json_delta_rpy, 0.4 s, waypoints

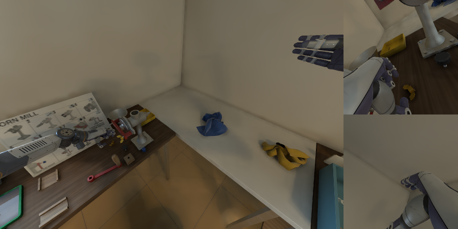R 483 -368 572, 64 77 -2, 77 -64 -4, 96, tips 15 -12 123, 21 106 124, 4 106 125, -13 107 122, -28 104 102. L 591 374 32, 13 -27 -95, -78 56 -27, 30, tips 15 -16 107, 16 -78 108, 6 -43 74, -10 -40 66, -21 -39 60. Head -2 40. Camera 135 -2 621, 76 -2 -64, -3 -100 0

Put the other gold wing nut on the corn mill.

{"right": {"position": {"x": 0.0, "y": 0.0, "z": 0.1}, "rotation": {"roll": 0.0, "pitch": 0.0, "yaw": -0.1}}, "left": {"position": {"x": -2.1, "y": 3.4, "z": 0.1}, "rotation": {"roll": -6.8, "pitch": 11.1, "yaw": 11.3}, "thumb": {"thumb_x": -0.5, "thumb_y": -0.3, "thumb_z": -0.5}, "index": {"index_x": 0.7, "index_y": 0.0, "index_z": -0.1}, "middle": {"middle_x": 0.0, "middle_y": 0.0, "middle_z": 0.1}, "ring": {"ring_x": 0.4, "ring_y": 0.0, "ring_z": -0.5}, "little": {"little_x": 0.3, "little_y": 0.0, "little_z": 0.2}}}
